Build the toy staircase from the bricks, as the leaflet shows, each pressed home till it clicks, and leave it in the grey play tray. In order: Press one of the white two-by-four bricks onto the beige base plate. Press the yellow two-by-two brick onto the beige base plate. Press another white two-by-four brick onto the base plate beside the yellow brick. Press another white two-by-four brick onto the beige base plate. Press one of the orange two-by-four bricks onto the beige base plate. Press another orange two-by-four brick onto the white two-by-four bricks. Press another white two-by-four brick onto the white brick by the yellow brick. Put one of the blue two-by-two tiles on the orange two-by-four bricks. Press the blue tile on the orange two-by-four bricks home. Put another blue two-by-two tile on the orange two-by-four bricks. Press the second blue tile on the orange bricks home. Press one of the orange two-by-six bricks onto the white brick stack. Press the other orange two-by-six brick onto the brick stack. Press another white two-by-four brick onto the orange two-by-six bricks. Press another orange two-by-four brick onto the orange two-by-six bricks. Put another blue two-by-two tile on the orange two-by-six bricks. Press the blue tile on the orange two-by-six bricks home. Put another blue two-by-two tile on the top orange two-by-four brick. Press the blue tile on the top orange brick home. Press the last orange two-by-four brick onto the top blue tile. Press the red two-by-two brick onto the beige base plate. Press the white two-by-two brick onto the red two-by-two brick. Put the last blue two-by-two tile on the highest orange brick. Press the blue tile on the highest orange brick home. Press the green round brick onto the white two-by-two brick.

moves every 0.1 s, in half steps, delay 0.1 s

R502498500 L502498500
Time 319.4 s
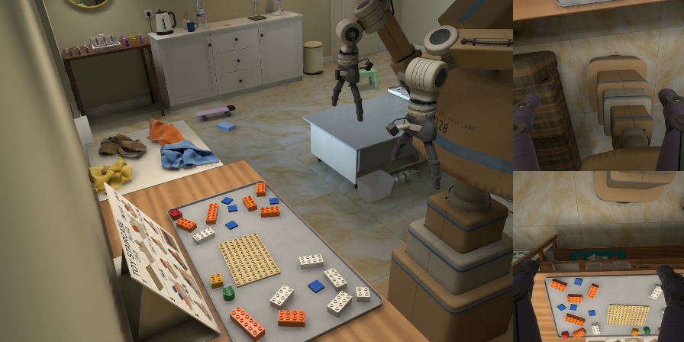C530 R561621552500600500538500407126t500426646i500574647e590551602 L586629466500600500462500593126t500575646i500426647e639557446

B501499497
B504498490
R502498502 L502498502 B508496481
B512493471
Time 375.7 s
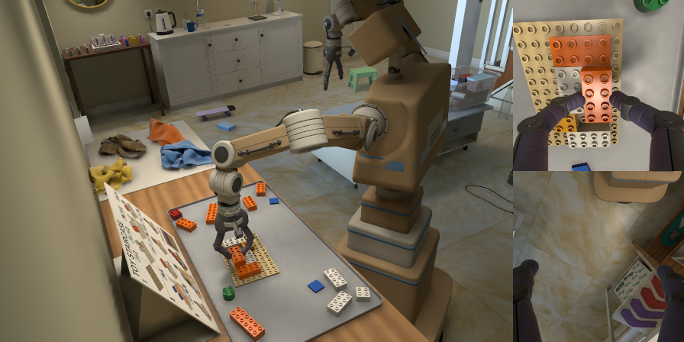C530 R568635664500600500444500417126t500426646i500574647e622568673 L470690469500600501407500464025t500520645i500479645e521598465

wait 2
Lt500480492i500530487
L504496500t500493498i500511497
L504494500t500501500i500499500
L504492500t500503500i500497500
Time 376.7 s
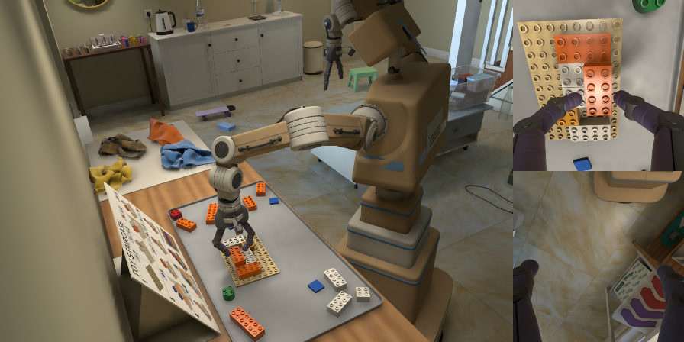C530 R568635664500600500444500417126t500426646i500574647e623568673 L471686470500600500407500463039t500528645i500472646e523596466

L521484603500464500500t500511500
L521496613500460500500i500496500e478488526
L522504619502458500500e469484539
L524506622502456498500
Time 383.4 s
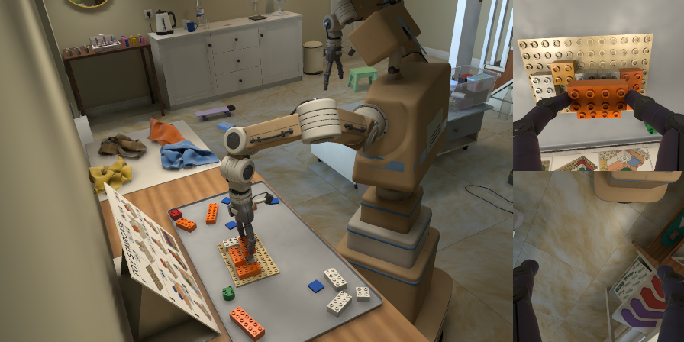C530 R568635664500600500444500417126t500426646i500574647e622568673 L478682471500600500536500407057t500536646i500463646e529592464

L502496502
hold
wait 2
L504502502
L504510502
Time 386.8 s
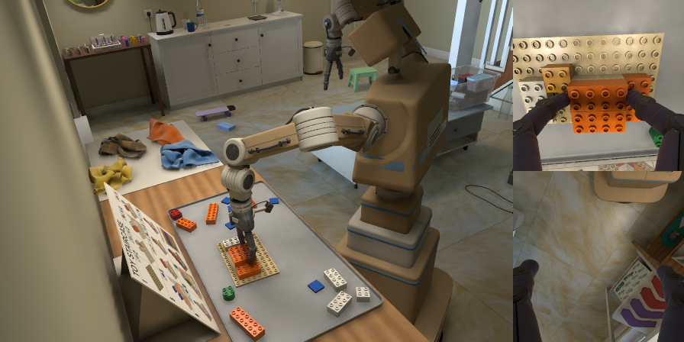C530 R568635664500600500444500417126t500426646i500574647e622568673 L478689472500600500537500407060t500538646i500461646e527596463

L502468500t500509500i500492500
L502468502t500507500
L502474502i500496500
L504484500i500499500
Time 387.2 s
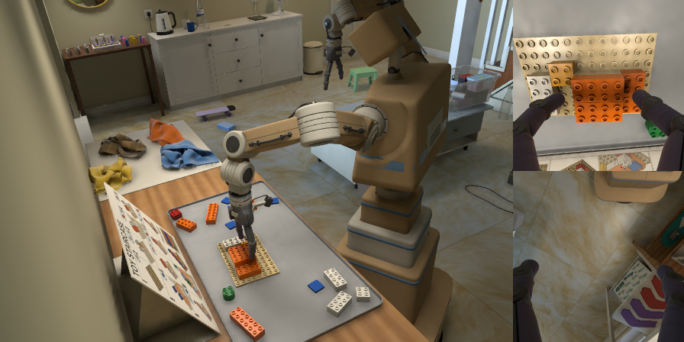C530 R568635664500600500444500417126t500426646i500574647e623568673 L478684472500600500537500407076t500546646i500454646e529593463

L504492500
hold
hold
L513492491500498500500t500494500i500506500
L528490480500494500500t500488500i500512500
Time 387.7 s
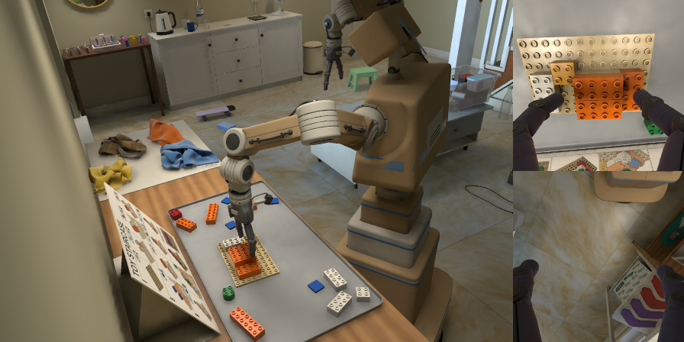C530 R568635664500600500444500417126t500426646i500574647e622568673 L478683472500600500537500407076t500546646i500454646e529593464

L553492461500490502500t500488500i500512500
L574496446500484500500t500497500i500505500
L589500436500480500500t500488498i500518497
L593504432500480500500t500497500i500506500
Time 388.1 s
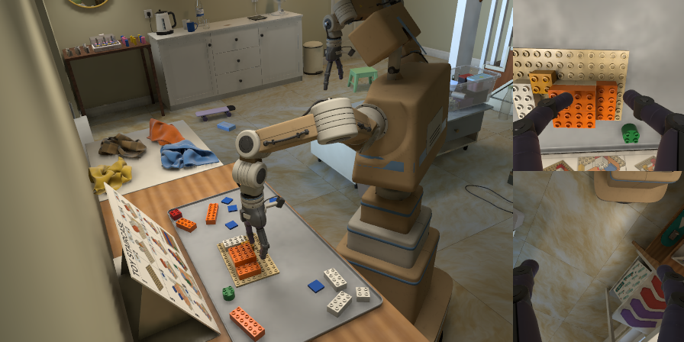C530 R568635664500600500444500417126t500426646i500574647e623568673 L488682464500600500544500410054t500535646i500464647e539590459

L597508430500480500500t500487498i500518496
L597510430500480498500t500504501i500494501
L597510430500478498500i500493501
L595508430498480498500
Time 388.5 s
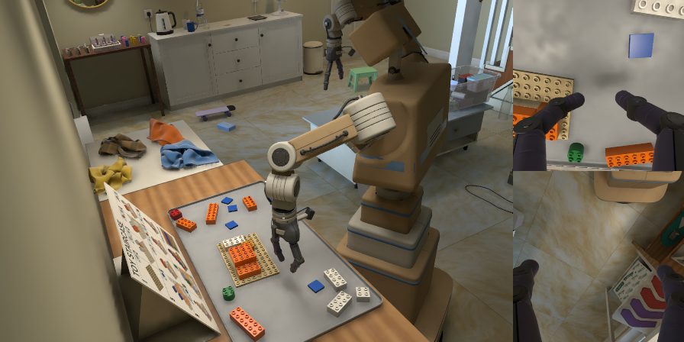C530 R568635664500600500444500417126t500426646i500574647e622568673 L511685447500600501559501419037t500528645i500475645e561588456

L591508434498480500500
L587508437500482500500
L570508448500486500500
L557510459498488498500
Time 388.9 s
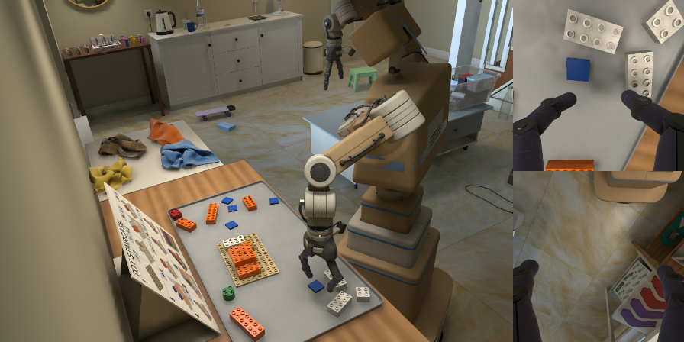C530 R568635664500600500444500417126t500426646i500574647e622568673 L527687434499600501568501427049t500533646i500468646e571589456

L538510475498492498500
L521508486500496500500
L509504493500498500500
hold
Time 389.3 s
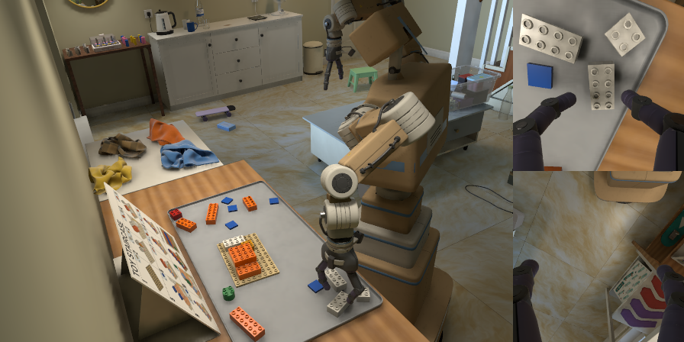C530 R568635664500600500444500417126t500426646i500574647e622568673 L536690428500600501573501431049t500533646i500468646e575591455

hold
hold
L504512500
L504526500
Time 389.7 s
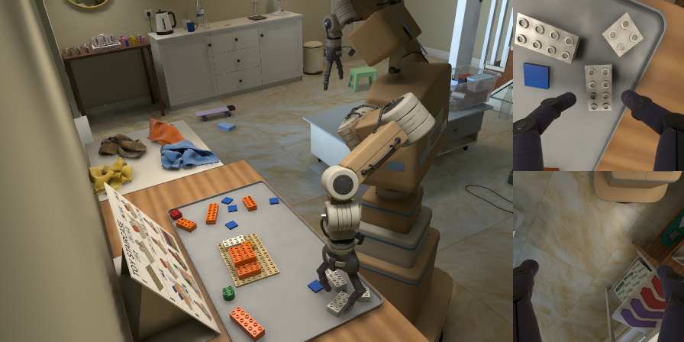C530 R568635664500600500444500417126t500426646i500574647e622568673 L536690428500600500573500432049t500533646i500468646e575591455

L504526500
L502516500
L502506500
hold
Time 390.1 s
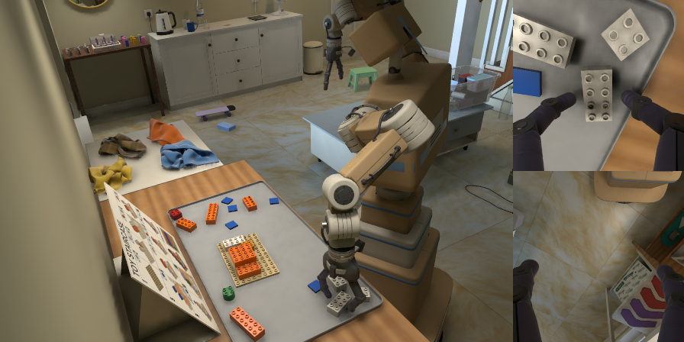C530 R568635664500600500444500417126t500426646i500574647e622568673 L536696427500600500573500432049t500533646i500468646e574594453

hold
Lt500494500i500506500
Lt500488500i500512500
Lt500488500
Lt500488500i500512500
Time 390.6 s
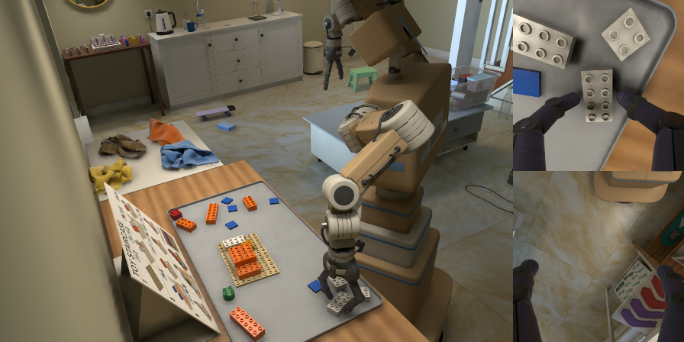C530 R568635664500600500444500417126t500426646i500574647e622568673 L536696427500600500573500432034t500525646i500475646e574594453

Lt500497499i500505499
Lt500488495i500519493
Lt500478490i500533484
Lt500474487i500538479
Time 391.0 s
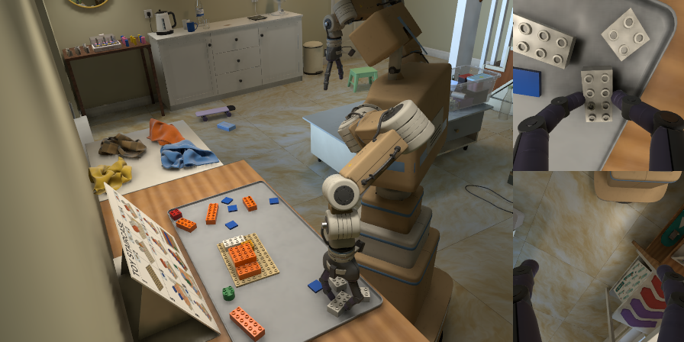C530 R568635664500600500444500417126t500426646i500574647e622568673 L536696427500600500573500432026t500521645i500479646e574594453

L502494502
L502480502t500473487i500538479
L497464506t500474488
L476450524500504500500i500539479
